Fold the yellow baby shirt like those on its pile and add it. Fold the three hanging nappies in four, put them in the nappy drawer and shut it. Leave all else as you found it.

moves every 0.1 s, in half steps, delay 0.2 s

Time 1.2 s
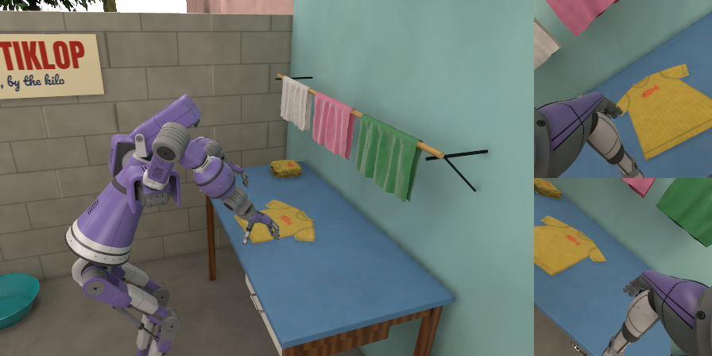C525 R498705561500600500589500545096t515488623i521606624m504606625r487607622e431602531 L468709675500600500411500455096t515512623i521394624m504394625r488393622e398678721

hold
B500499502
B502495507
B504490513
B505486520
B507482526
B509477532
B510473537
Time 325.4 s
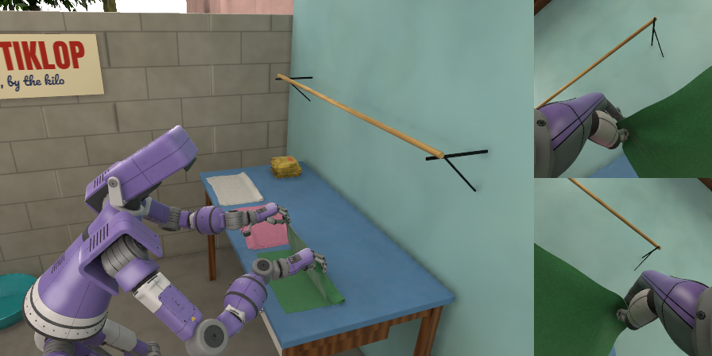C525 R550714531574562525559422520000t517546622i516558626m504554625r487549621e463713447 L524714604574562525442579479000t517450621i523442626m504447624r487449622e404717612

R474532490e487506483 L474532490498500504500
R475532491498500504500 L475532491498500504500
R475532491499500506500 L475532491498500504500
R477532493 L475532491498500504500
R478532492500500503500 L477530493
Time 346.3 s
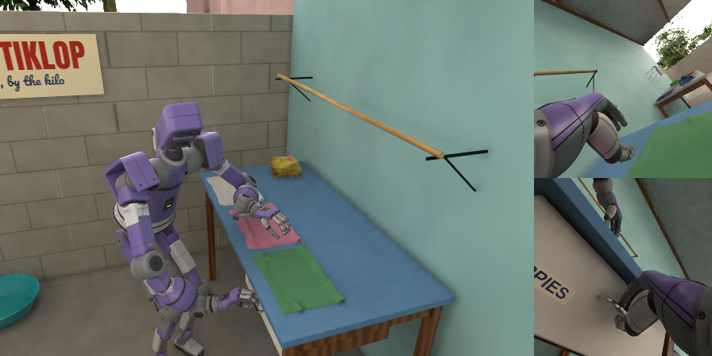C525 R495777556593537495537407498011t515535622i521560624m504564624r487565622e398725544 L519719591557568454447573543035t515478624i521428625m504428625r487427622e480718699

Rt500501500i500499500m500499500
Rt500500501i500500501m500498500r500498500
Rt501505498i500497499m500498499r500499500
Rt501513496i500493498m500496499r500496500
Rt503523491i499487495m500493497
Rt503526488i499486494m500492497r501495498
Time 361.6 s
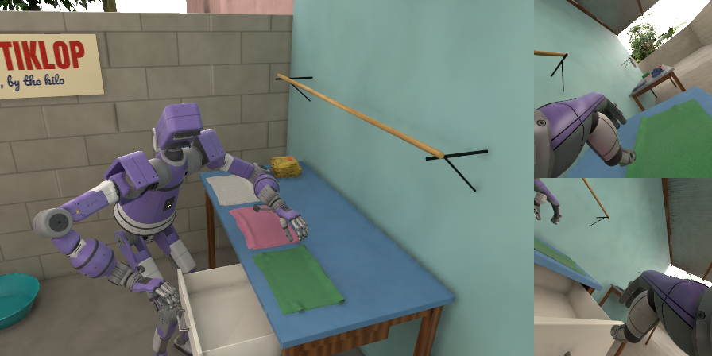C525 R424744516562572469564430468042t515518624i521575625m504576625r487576621e333670523 L535721586533585459447553566047t515484624i521422625m504422625r487421622e495702697

R534470494508516514500t500498500i500502500m500502500r500502500 L523504487510510507500t500501500i500498500m500499500r500499500
R540470497511518514500 L523504487510510507500
R546472500512518516500t500498500i500502500m500502500r500502500 L525504486512512509500t500502500m500499500r500498500
R552472502512518516500 L526506485512512509500m500499500r500499500
R555474506512518516500t500498500i500502500m500502500r500502500 L526506485513512507500i500499500m500498500r500499500
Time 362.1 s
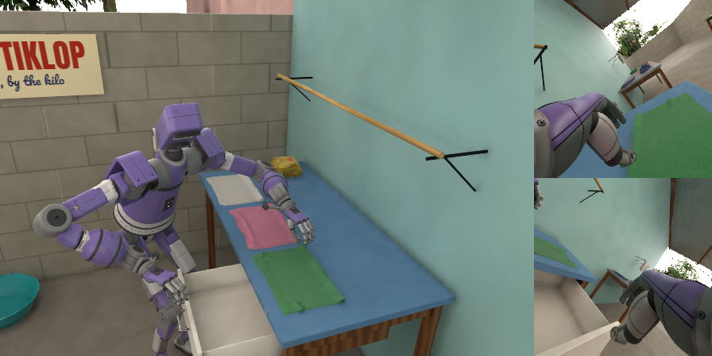C525 R433736514546583468566444450048t515516624i521578625m504578625r487579621e335669522 L541722583523591466451541577050t515486624i521420625m504421625r487420622e502695691

R557476509512518516500 L525508486513512507500r500499500e520474470
R559476510512516516500t500498500i499502500 L525508486512512506500t500501500i500498500
R560478512512516516500r500501500e584520468 L522508486512512506500r500499500
R561482514514516515500t501498500i500502500m500502500r500502500 L522508486510510507500t500502500m500499500r500498500
R559484515511516511500 L520506487510510507500r500499500
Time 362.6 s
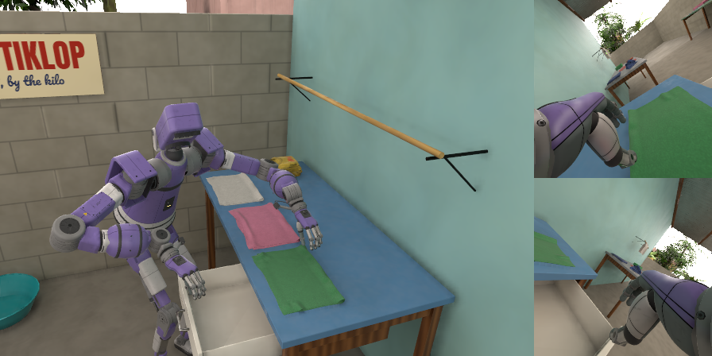C525 R447730516530591472565459436052t514514624i521581625m504580625r487581621e347675517 L547724579514596474458530586053t515487624i521419625m504419625r487419622e505690684

R557486519511514511500t500498500i500502500m500502500r500502500 L516506488509510505500t500502500i500499500m500498500r500499500
R555490518510512510500i500501500 L513508490509508505500r500499500
R553494520509512508500 L511508491508506504500
R554498524508512507500e583506499 L511506491508506504500
R553500530508510507500t500499500 L509506493507504502500
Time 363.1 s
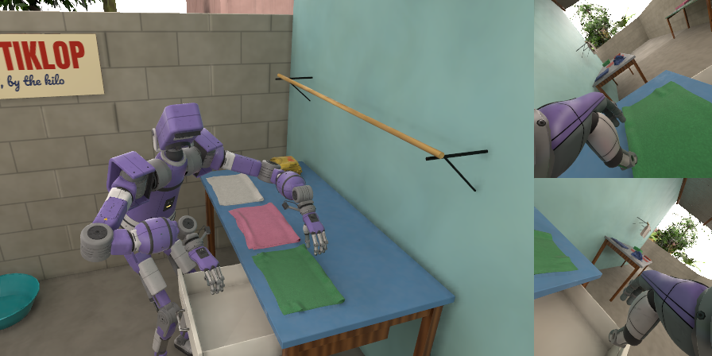C525 R462727521517596479559473424056t515511624i521583625m504583625r487583621e371679511 L551727576507598482464519591057t515489624i521418625m504417625r487417622e508688675

R556502533509508505500 L508508494507504502500
R561504539509508505500 L506508495507506502500
R564506544509510505500 L507506492507506502500
R565506545508510504500i500501500m500501500r500501500e589508530 L507508492507504502500i500499500r500499500
R566508550508508504500e587506537 L505508494507504502500
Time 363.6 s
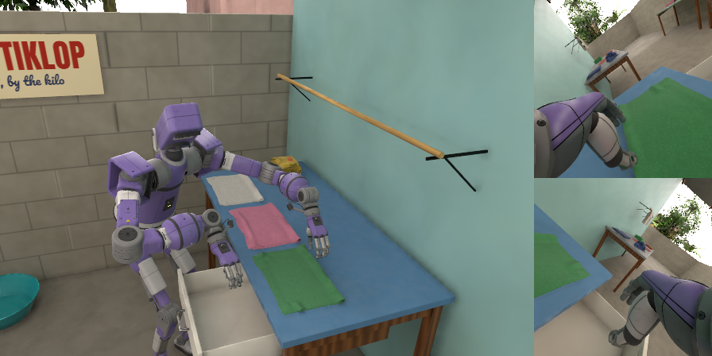C525 R479727531509599487552484416057t515510624i521583625m504583625r487583621e399683515 L553729575503599489469511594057t515489624i521417625m504417625r487417622e509687667

R566508550508508504500e583508542 L506508495506504501500
R568510551509508505500e579510547 L506506495506504501500
R564510550506508505500t500499500e573508549 L506510495506504501500t500501500m500499500
R561508549507506502500e566506550 L505506494506504501500
R558508546507506502500e559504550 L504508495506504501500
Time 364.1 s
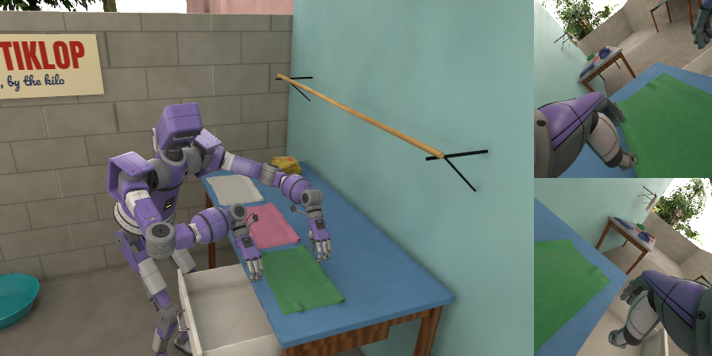C525 R497730545503600494546493411058t515510624i521584625m504583625r487584621e421685526 L555731573501600495472505596058t515490624i521417625m504417625r487416622e509686661

R552508541505506504500e551502549 L505504496504504502500
R547508537504504502500i500501500m500501500r500501500e545498546 L503504498504502502500i500499500r500499500
R540508532504504502500e536500540 L503504498503502500500
R532504526 L502504496
R522502518503502500500 L502502499502500499500
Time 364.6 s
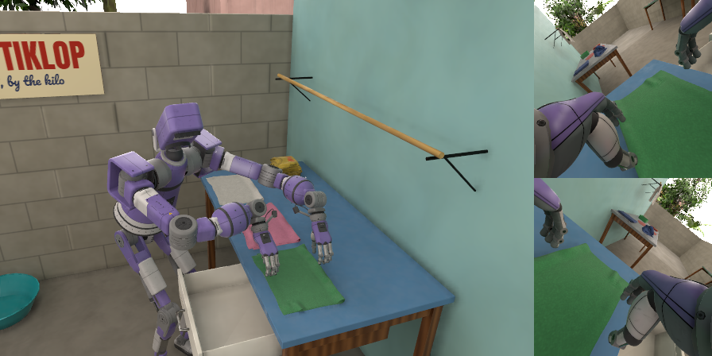C525 R510732556500600499541499409059t515510624i521584625m503584625r487585621e435685539 L556733572500600499475501597059t515490624i521416625m504416625r487415622e509685656

R514502512 L500502500503500500500
R506502505
hold
R500500500
hold
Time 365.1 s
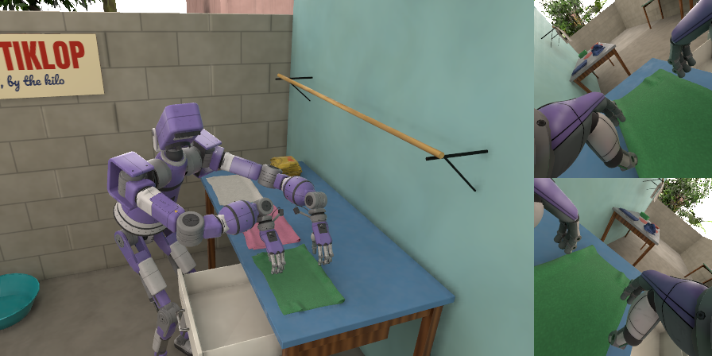C525 R514733559500600501540501409060t515510624i521584625m503584625r487585621e438685543 L556733572500600500476500597059t515490624i521416625m504416625r487415622e509685655

hold
hold
R500502500
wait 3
R503506500 L500506500
R503514500 L500514500
R501524502 L502524499
R501528502 L500528497
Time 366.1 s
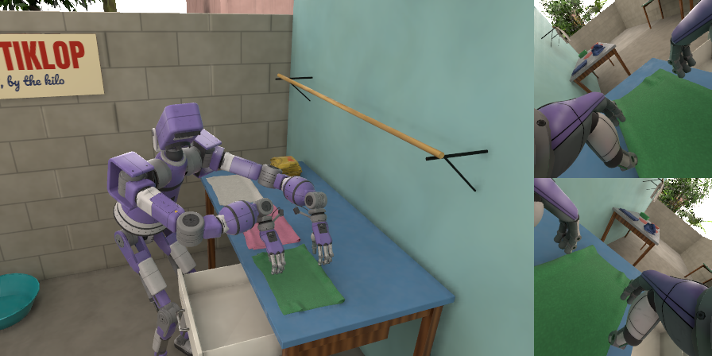C525 R514733559500600501540501409060t515510624i521584625m503584625r487585621e438686543 L556733572500600500476500597059t515490624i521416625m504416625r487415622e509685655

R503530500 L499530498
R503532500499500498500 L499532498
R501526502 L500526500499500498500
R501516502 L500516500
R502508499
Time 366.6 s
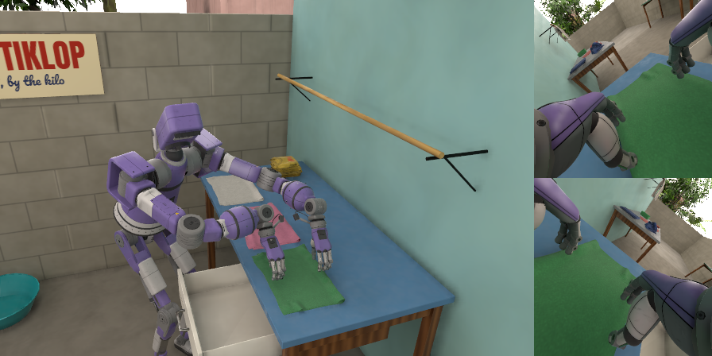C525 R515742559500600500540500409060t515510624i521584625m503584625r487585621e438690545 L556742572500600500476500597059t515490624i521416625m504416625r487415622e507689654

L500502500
hold
hold
R498506501 L500506500
R500514500 L500516500
R500522500 L500524500
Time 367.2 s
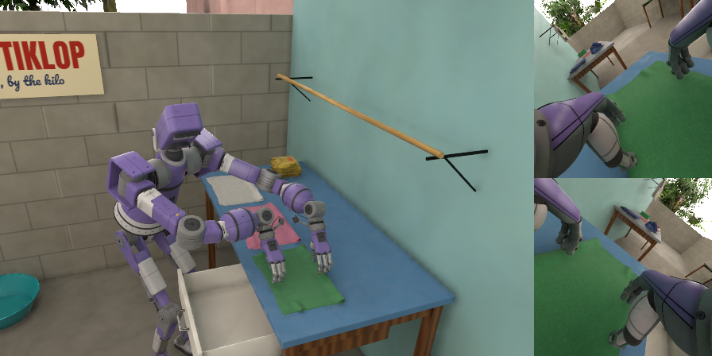C525 R515743559500600500540500409060t515510624i521584625m503584625r487585621e438691545 L556743572500600500476500597059t515490624i521416625m504416625r487415622e507690654

R500524500 L500524500
R500520500 L499520498
R500514500 L499512498
R500508500 L500508500
R498508501m501500501 L500508500
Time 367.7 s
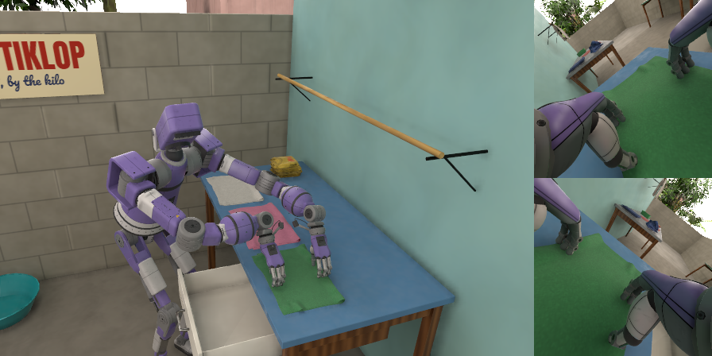C525 R515748559500600500540500409060t515510624i521584625m503584625r487585621e437693547 L556748572500600500476500597059t515490624i521416625m504416625r487415622e506692652

L500510500
R500508500m501500501 Lm501499501
Rt500500501 Lt500500501
Li500500501
Rt500500501 Lm500498501
Lt501500500
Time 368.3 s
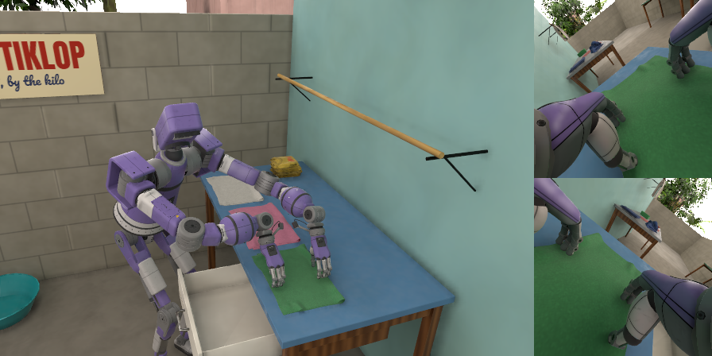C525 R515748559501600500540500408059t515510625i521584625m504584625r487585621e437693547 L556748572501600499475501597059t515491625i521416626m504417625r487415622e506692652

R500508500t500499500m500501501
R500506500 L501510502
Rt500502499i500497500m500498500r500497500 Li500499500m499500500r500504500
Rt500510499i500493500m500496500r500493500 L500508503t501488499i500506499m500504499r500506500
R501508502t501523497i500486499m500492499 Lt501475497i499513499m500507499
Rt502528495i500483498m500489499r500494500 Lt502469494i499517498m500510499r500504500
Rt502519496m500489499r500492500 L500508500i500515498m500510499r500507500
Rt500506499m500492500r500490500 Lt500494499i500509499m500509500r500511500
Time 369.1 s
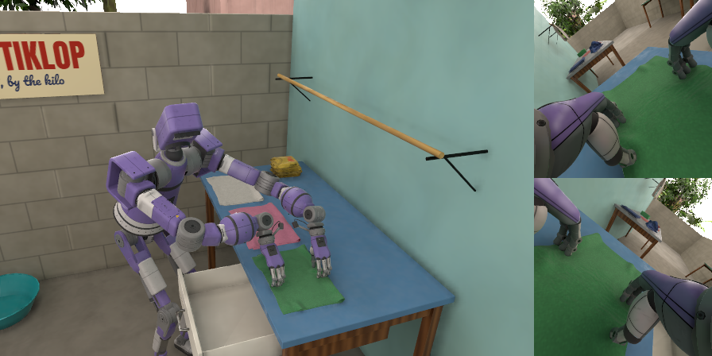C525 R515748559501600500540500409037t515524623i521574625m504578624r487578621e437694547 L556749572501600499476501597036t516474623i521424625m504422624r487421622e506692652

Rt499497501m500494500r500490500 L500508503t499504502i500504500m500506500r500511500
R498506501t499496502i500498501r500493500 Lt499506503i500501501r500508500
Rt499495502i500500501m500498501 Lt499506502m500503500r500505500
Rr500497500 L501510504t499505502m500502501r500504500
R498508501t500496501i500501501m500500501r500499500 Lt500504501i500498500m500500501r500501500
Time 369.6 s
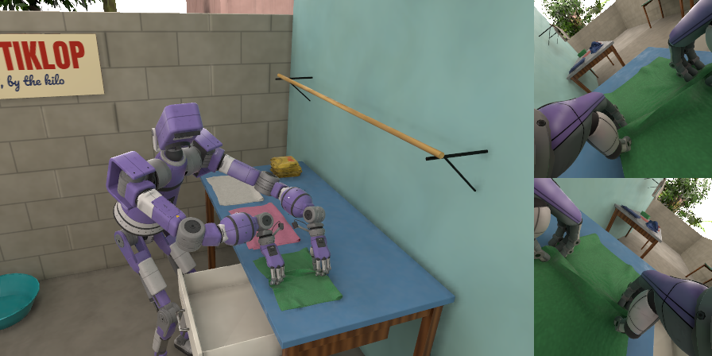C525 R515748559501600500540499409021t516531623i521566624m504568624r487565621e437694547 L556749571501600499476501597017t516466622i521435624m504433624r487434622e506692652

Rt500493501i500505501m500504501r500506501 Lt500508501i500494501m500495501r500494500
Rt499488501i500510500m500508500r500511500 Lt500513501i500490501m500490501r500490500
Rt499488501i500511500m500509500r501511500 Lt499514501i500489501m500489501r500489500
R499508498t499489501i500510500m500508501r500508500 L501510502t499513501i500490501m500490501r500491500
Rt500491501i500507500m500506501 Lt499510501i500492500m500493500
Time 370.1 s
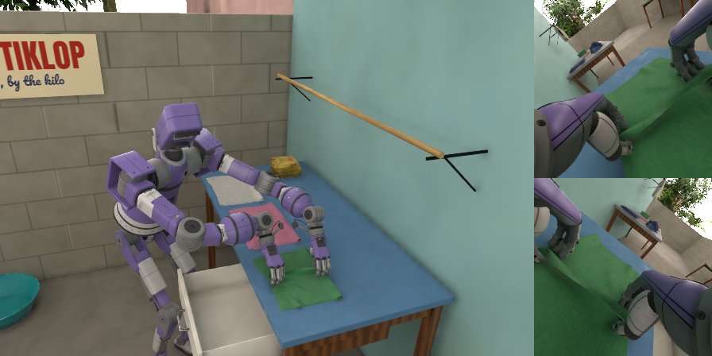C525 R515748559501600500540499409030t515525624i521570625m504571625r487570622e437694547 L556749572501600499476501597027t516473623i521431625m504430625r487431622e506692652

Rt500492500r500502500 Lt500508501i500494500m500495500
R500506500i500500501m500504501 L500510503
Rt500501500i500500501m500502500r500497500 Lt501497500i500501500m501500500r500504500
Rt501513499i500495500m500498500r500496500 Lt502485498i500508499m500504499
R500508500t502524496i500489498m500494499 Lt502473495i500514498m500508499
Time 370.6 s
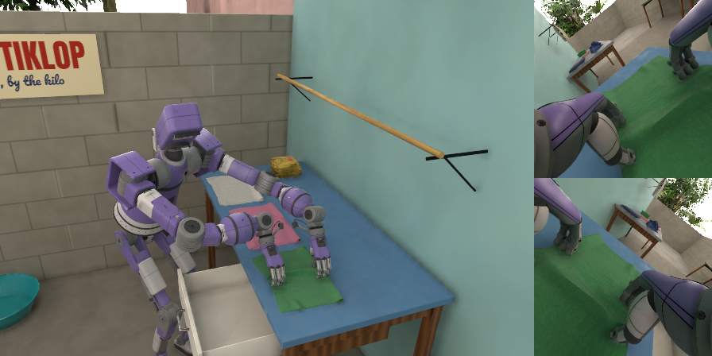C525 R515748559501600500540500409050t515514624i521580625m504578625r487578622e437694547 L556748571501600499476501597051t514486625i521420625m504420625r487422622e506692652

Rt503532491i499482496m500491498 L501508502t503467490i500518497m500510498
Rt502526491i499483496m500491498r500497500 Lt502476492i500515497m500509499r500504500
Rt500510498i500491499m500494500r500495500 L500508503t501493498i500508499m500506500r500507500
R498504501t499497503i500498501r500494500 Lt499504503i500501501r500507500
R498506501t499493504i500500501m500499502r500494500 Lt499507504i500499501m500503501r500506500
